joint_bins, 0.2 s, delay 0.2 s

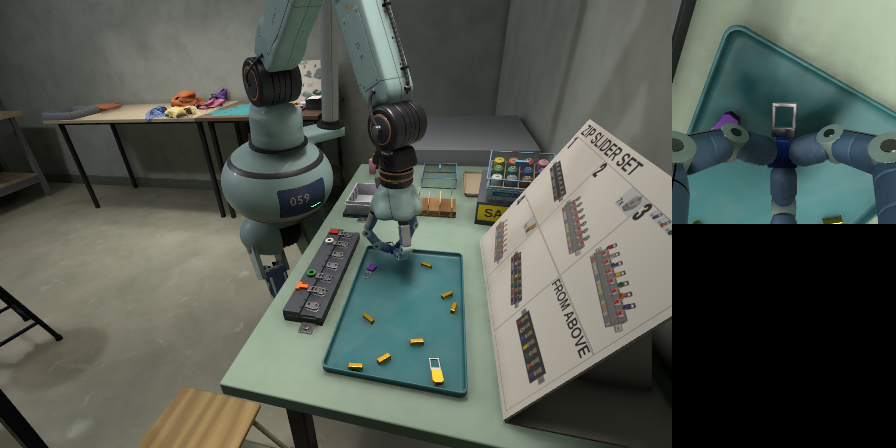R joints 0 35 112 -1 26 -37, 439 1 38, -1 -1 -100, 79 62 -1, 11, tips 0 -14 132, 11 6 132, -12 6 132. Torso joints 288. Base. Camera 878 -403 433, -75 46 -48, 56 82 -8

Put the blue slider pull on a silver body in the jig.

137 121 143 128 120 198 0 128 128 128 128 128 128 128 128 128 128 128 128 128
